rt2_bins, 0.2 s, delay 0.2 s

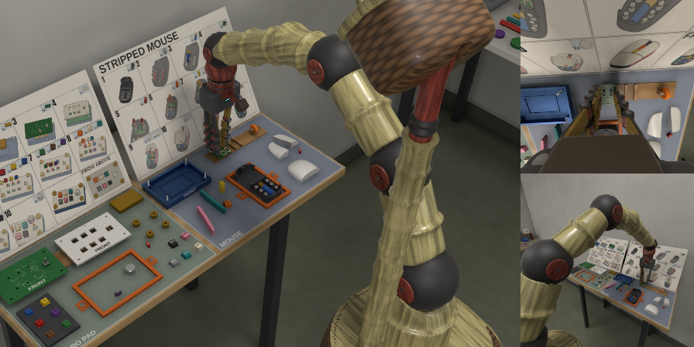R 725 20 40, 0 0 -100, 17 -99 0, 24. Base. Camera -556 874 1327, 59 -46 -67, -57 -82 6

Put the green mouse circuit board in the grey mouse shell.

0 128 128 127 128 128 128 237 128 128 128
